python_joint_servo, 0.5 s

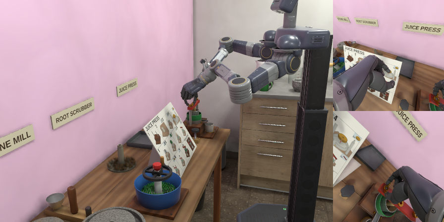R joints 31 93 -112 96 51 -58 84, 550 -108 213, 0 0 -100, 100 -2 0, 10, tips 8 29 123, 17 63 125, 7 43 68, -10 40 61, -21 40 55. L joints 38 74 -87 108 32 -77 114, 550 75 304, 29 -46 -84, -85 -53 0, 15, tips 15 -26 125, 15 -68 126, 6 -44 74, -10 -40 66, -21 -39 60. Torso joints 688. Base. Camera 400 1637 725, 16 -94 -30, -99 -16 -4
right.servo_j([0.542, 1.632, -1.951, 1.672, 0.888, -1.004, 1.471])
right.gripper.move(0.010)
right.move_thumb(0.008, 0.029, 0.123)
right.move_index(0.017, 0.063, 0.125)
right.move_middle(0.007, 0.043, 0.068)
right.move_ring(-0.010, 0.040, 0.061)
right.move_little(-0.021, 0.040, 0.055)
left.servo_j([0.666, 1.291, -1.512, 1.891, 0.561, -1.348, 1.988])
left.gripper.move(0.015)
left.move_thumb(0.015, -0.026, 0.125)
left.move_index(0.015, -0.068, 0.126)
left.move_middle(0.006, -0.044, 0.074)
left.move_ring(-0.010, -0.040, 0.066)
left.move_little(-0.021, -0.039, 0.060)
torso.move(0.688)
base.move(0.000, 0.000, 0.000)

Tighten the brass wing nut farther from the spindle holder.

right.servo_j([0.527, 1.625, -1.942, 1.668, 0.883, -1.053, 1.525])
right.gripper.move(0.000)
right.move_thumb(0.015, 0.035, 0.124)
right.move_index(0.015, 0.059, 0.124)
right.move_middle(0.007, 0.045, 0.064)
right.move_ring(-0.010, 0.042, 0.057)
right.move_little(-0.021, 0.040, 0.052)
left.servo_j([0.665, 1.291, -1.512, 1.890, 0.560, -1.348, 1.988])
left.move_thumb(0.015, -0.025, 0.125)
left.move_middle(0.006, -0.044, 0.073)
left.move_ring(-0.010, -0.041, 0.065)
